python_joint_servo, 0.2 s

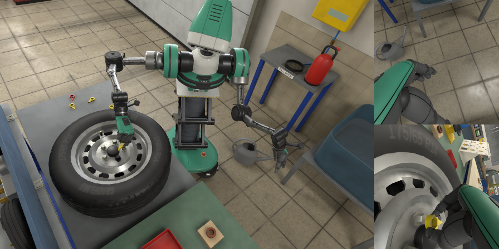R joints -37 88 50 108 83 -51 -28, 517 -439 221, 27 -33 -90, 79 62 1, 12, tips 15 27 124, 16 62 125, 7 45 62, -10 44 55, -22 42 50. L joints 52 -1 15 78 -31 -108 115, 618 372 132, 55 -10 -83, 55 -70 45, 96, tips 15 12 123, 21 -106 124, 4 -106 125, -13 -107 122, -28 -104 102. Torso joints 241. Base. Camera 1251 -294 1185, -66 14 -74, 8 99 11
right.servo_j([-0.649, 1.530, 0.864, 1.887, 1.454, -0.894, -0.494])
right.gripper.move(0.012)
right.move_thumb(0.015, 0.027, 0.124)
right.move_index(0.016, 0.062, 0.125)
right.move_middle(0.007, 0.045, 0.062)
right.move_ring(-0.010, 0.044, 0.055)
right.move_little(-0.022, 0.042, 0.050)
left.servo_j([0.913, -0.010, 0.265, 1.355, -0.537, -1.878, 2.015])
left.gripper.move(0.096)
left.move_thumb(0.015, 0.012, 0.123)
left.move_index(0.021, -0.106, 0.124)
left.move_middle(0.004, -0.106, 0.125)
left.move_ring(-0.013, -0.107, 0.122)
left.move_little(-0.028, -0.104, 0.102)
torso.move(0.241)
base.move(0.000, 0.000, 0.000)

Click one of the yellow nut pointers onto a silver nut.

right.servo_j([-0.651, 1.533, 0.862, 1.885, 1.453, -0.889, -0.492])
right.gripper.move(0.000)
right.move_thumb(0.016, 0.045, 0.119)
right.move_index(0.019, 0.043, 0.118)
right.move_ring(-0.011, 0.044, 0.055)
